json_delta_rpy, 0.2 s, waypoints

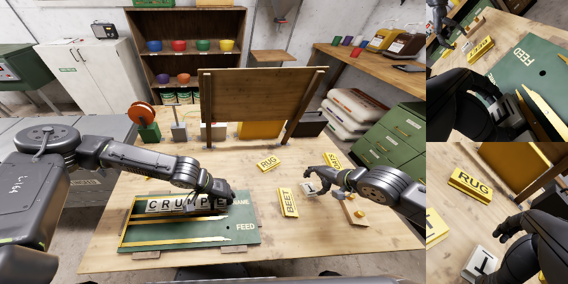R 369 -379 55, 0 0 -100, 99 11 0, 56, tips 13 5 104, 20 74 105, 5 74 105, -8 34 55, -18 33 50. L 324 -36 37, 0 -1 -100, -1 100 -1, 40, tips 13 -12 105, 20 -64 105, 5 -64 105, -9 -36 47, -18 -35 43. Base. Camera 133 -4 540, 69 -2 -72, -3 -100 0

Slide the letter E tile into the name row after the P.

{"right": {"position": {"x": -0.4, "y": -0.8, "z": -0.2}, "rotation": {"roll": -0.1, "pitch": -0.1, "yaw": 0.6}, "grip": 0.69, "thumb": {"thumb_x": -0.1, "thumb_y": 0.3, "thumb_z": 0.0}, "index": {"index_x": 0.0, "index_y": 0.2, "index_z": 0.0}, "middle": {"middle_x": 0.0, "middle_y": 0.8, "middle_z": 0.0}, "ring": {"ring_x": 0.0, "ring_y": -0.2, "ring_z": 0.0}, "little": {"little_x": -0.1, "little_y": 0.1, "little_z": -0.2}}, "left": {"position": {"x": -0.3, "y": 2.2, "z": -0.5}, "rotation": {"roll": 0.8, "pitch": 0.0, "yaw": 0.5}, "grip": 0.52, "thumb": {"thumb_x": 0.0, "thumb_y": 1.5, "thumb_z": 0.0}, "index": {"index_x": -0.1, "index_y": -0.4, "index_z": 0.1}, "middle": {"middle_x": 0.0, "middle_y": -0.4, "middle_z": -0.1}, "ring": {"ring_x": -0.3, "ring_y": 0.7, "ring_z": 0.5}, "little": {"little_x": 0.3, "little_y": 0.0, "little_z": 0.0}}}
